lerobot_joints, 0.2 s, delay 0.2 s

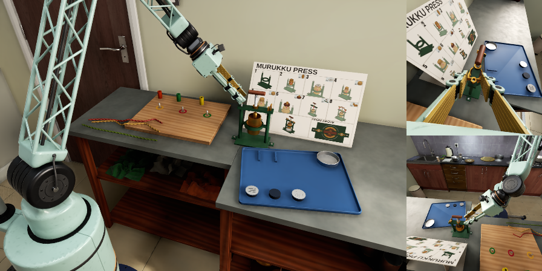R joints 19 24 112 116 -41 -68, 694 -438 229, 10 -66 -74, -99 -16 0, 39. Torso joints 21. Base. Camera -412 -680 806, 77 29 -57, 33 -94 -3
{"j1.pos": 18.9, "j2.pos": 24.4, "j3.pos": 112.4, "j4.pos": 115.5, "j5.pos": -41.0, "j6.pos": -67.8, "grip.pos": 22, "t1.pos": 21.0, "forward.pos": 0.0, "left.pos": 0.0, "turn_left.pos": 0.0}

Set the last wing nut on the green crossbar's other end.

{"j1.pos": 19.0, "j2.pos": 24.5, "j3.pos": 112.3, "j4.pos": 115.1, "j5.pos": -40.8, "j6.pos": -67.5, "grip.pos": 20, "t1.pos": 21.0, "forward.pos": 0.2, "left.pos": 0.0, "turn_left.pos": 0.0}
